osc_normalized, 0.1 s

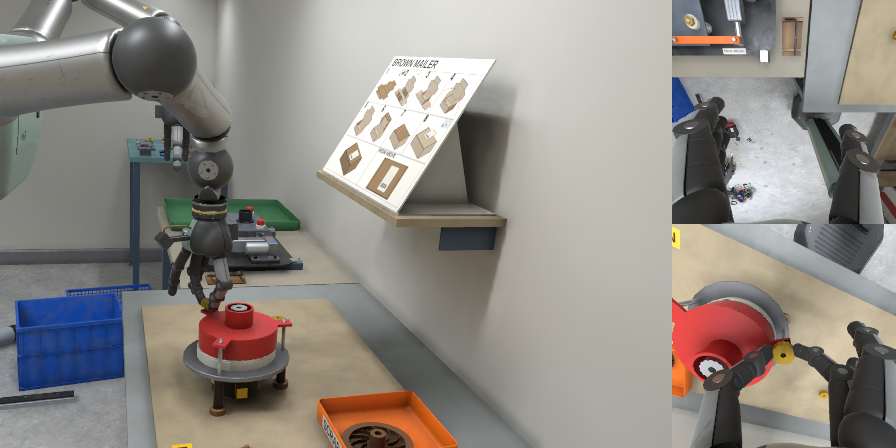R 446 -171 156, 1 0 -100, -51 86 0, 19, tips 0 -20 144, 23 77 145, 0 17 146, -23 84 143. L 398 391 313, 0 0 -100, 0 -100 0, 126, tips 0 76 145, 23 -74 147, 0 -74 147, -23 -74 147. Base. Camera 373 -1280 572, 25 94 -23, 97 -24 8

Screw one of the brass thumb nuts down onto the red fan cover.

[0.003, 0.002, 0.000, 0.008, -0.004, -0.322, 0.92, 0.000, 0.000, 0.000, 0.000, 0.000, 0.000, 0.000, 0.000, 0.000, 0.000, 0.000, 0.000, 0.000, 0.000, 0.000, 0.000, 0.000, 0.000, -1.00, 0.000, 0.000, 0.000, 0.000, 0.000, 0.000, 0.000, 0.000, 0.000, 0.000, 0.000, 0.000, 0.000, 0.000, 0.000]
